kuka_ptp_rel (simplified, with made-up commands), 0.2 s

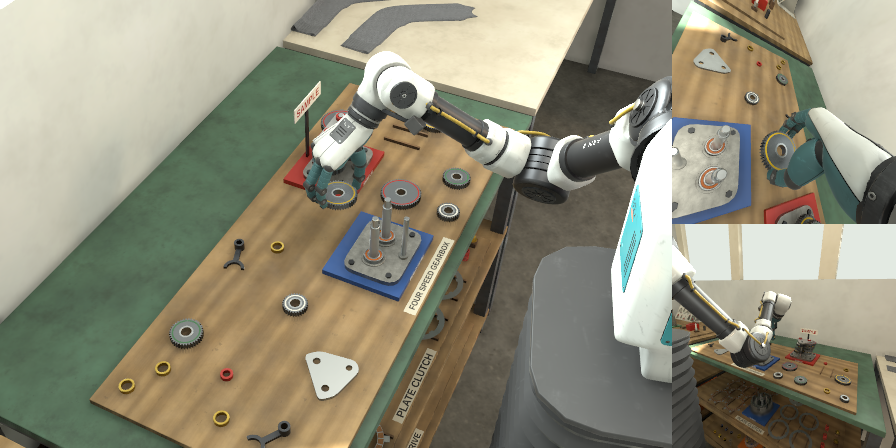R joints 23 32 108 57 -92 -28, 500 -296 137, 2 1 -100, 70 72 2, 59, tips 15 10 124, 24 84 125, 6 84 125, -10 42 56, -22 42 50. Torso joints 320. Camera 298 713 1074, 14 -70 -70, -98 -21 1

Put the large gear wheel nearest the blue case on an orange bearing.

PTP_REL {A1 -4.42, A2 3.28, A3 10.78, A4 2.25, A5 -0.44, A6 8.04}
GRIP(43.8)
